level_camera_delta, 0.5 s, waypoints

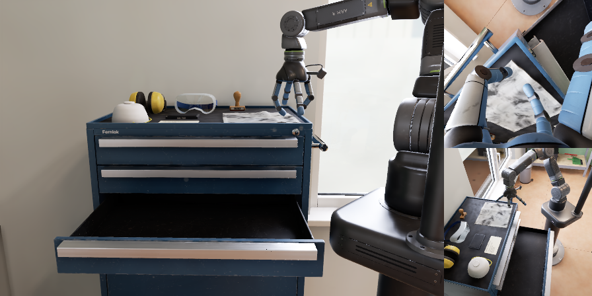R 213 142 1102, 0 100 2, -100 0 -3, 33, tips 0 -25 146, 115 0 129, 0 25 147, -114 0 129. Camera 476, 0 23 97, 100 0 0

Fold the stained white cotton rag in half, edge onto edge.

R501524500505499500501t500500500i500500500m500500500r500500500
